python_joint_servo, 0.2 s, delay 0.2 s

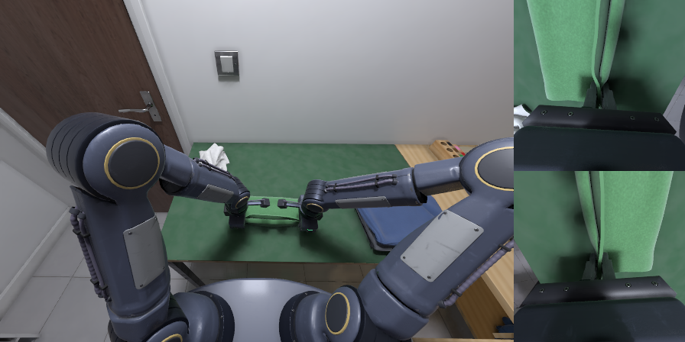R joints 21 30 37 130 -67 43 -19, 360 -164 819, 14 0 -99, 99 -5 14, 9. L joints -40 36 -15 122 -28 27 -41, 371 59 820, 14 -1 -99, -99 4 -14, 9. Torso joints 451. Base. Head 0 49. Camera 48 -1 1463, 66 0 -75, 0 -100 0
right.servo_j([0.370, 0.526, 0.645, 2.273, -1.165, 0.749, -0.335])
right.gripper.move(0.009)
left.servo_j([-0.690, 0.631, -0.255, 2.132, -0.491, 0.472, -0.712])
left.gripper.move(0.009)
torso.move(0.451)
base.move(0.000, 0.000, 0.000)
head.move(0.000, 0.851)

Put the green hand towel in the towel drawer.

right.servo_j([0.405, 0.413, 0.744, 2.182, -0.953, 0.854, -0.531])
right.gripper.move(0.004)
left.servo_j([-0.675, 0.512, -0.210, 2.048, -0.455, 0.654, -0.780])
left.gripper.move(0.004)
